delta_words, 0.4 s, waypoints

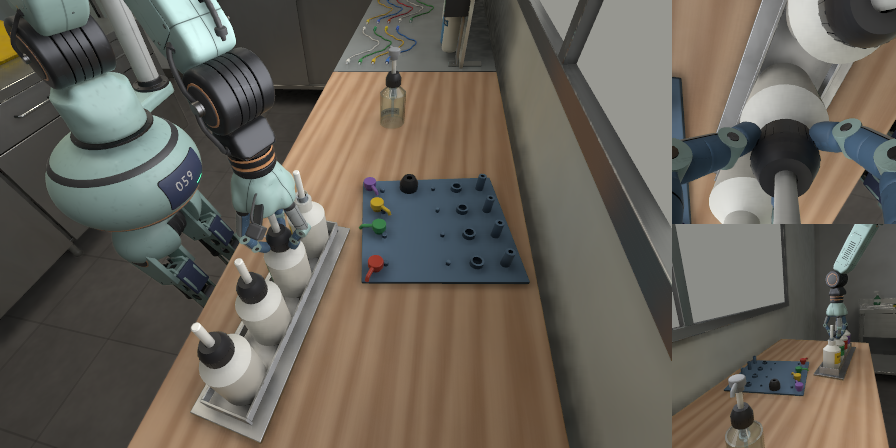R -135 407 354, -1 100 0, -90 -1 43, 36, tips 0 -25 147, 23 14 147, -23 13 146. Base. Camera 556, -7 73 68, 100 10 0

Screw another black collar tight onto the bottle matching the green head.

R left 1 up 4 tipaway 0 close 12t500498500i501501500m499501500
